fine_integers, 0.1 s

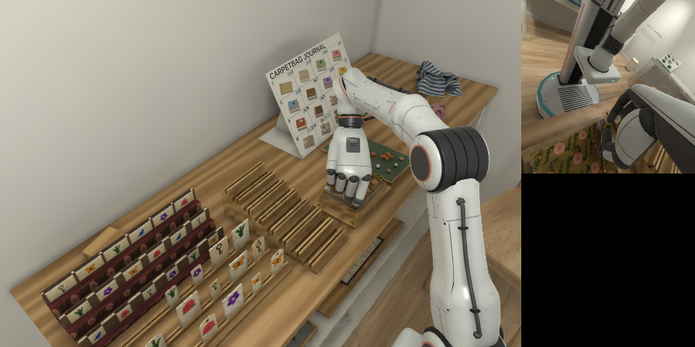R 450 -269 869, 2 0 -100, -60 80 -1, 7, tips 25 46 154, 25 87 157, 9 63 91, -14 60 81, -31 58 73. Base. Camera 92 474 1634, 52 -56 -65, -75 -66 -3
44952,-26871,86935,-9829,29660,-6,744,2457,4643,15395,2494,8685,15673,947,6349,9125,-1395,6043,8055,-3136,5845,7304,0,0,0

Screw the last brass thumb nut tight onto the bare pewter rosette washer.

44887,-26703,86821,-15984,27029,24,885,2458,4505,15398,2437,8865,15637,847,6306,9991,-1396,5914,8671,-3024,5622,7914,7,0,-1
